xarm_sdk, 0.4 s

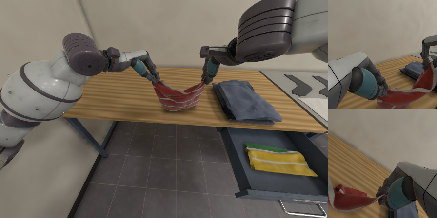R 663 -138 1091, 22 0 -98, 98 1 22, 0, tips 19 53 153, 32 63 155, 7 62 153. L 661 84 1088, 14 -56 -81, -93 21 -31, 0, tips 19 -52 154, 29 -64 155, 5 -64 155. Base. Head 5 45. Camera 235 7 1329, 70 6 -71, 9 -100 0
right.set_servo_cartesian([663.3, -137.7, 1091.5, 167.2, 0.4, 90.6])
right.set_gripper_position(0)
right.move_thumb(18.6, 53.0, 152.8)
right.move_index(31.6, 63.4, 155.2)
right.move_middle(6.6, 62.0, 153.1)
left.set_servo_cartesian([660.6, 83.6, 1087.6, -159.3, -29.5, -113.6])
left.set_gripper_position(0)
left.move_thumb(18.6, -51.8, 154.0)
left.move_index(29.3, -64.0, 155.2)
left.move_middle(5.1, -64.1, 155.3)
base.move(0.0, 0.0, 0.0)
head.move(5.0, 45.0)

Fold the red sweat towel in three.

right.set_servo_cartesian([660.6, -137.6, 1103.4, 168.5, 0.4, 90.6])
right.move_thumb(24.9, 82.6, 140.3)
right.move_index(28.1, 41.0, 145.4)
right.move_middle(6.9, 55.1, 149.7)
left.set_servo_cartesian([658.9, 83.6, 1099.1, -159.9, -31.4, -112.2])
left.move_thumb(24.8, -84.4, 140.3)
left.move_index(28.6, -42.7, 145.8)
left.move_middle(6.5, -53.9, 149.7)
